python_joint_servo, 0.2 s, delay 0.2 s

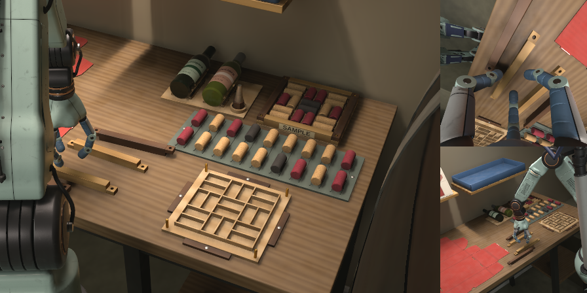R joints -20 23 118 -1 36 28, 378 145 68, -5 1 -100, 99 -12 -5, 43, tips 0 -30 147, 25 15 147, -25 15 147. Torso joints 292. Base. Camera -543 -395 915, 76 17 -62, 24 -97 3
arm.servo_j([-0.341, 0.399, 2.055, -0.026, 0.624, 0.485])
arm.gripper.move(0.043)
arm.move_thumb(0.000, -0.030, 0.147)
arm.move_index(0.025, 0.015, 0.147)
arm.move_middle(-0.025, 0.015, 0.147)
torso.move(0.292)
base.move(0.000, 0.000, 0.000)

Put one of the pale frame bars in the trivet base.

arm.servo_j([-0.325, 0.491, 2.076, -0.036, 0.506, 0.504])
arm.gripper.move(0.044)
arm.move_thumb(0.000, -0.030, 0.146)
arm.move_index(0.026, 0.015, 0.147)
arm.move_middle(-0.026, 0.015, 0.147)
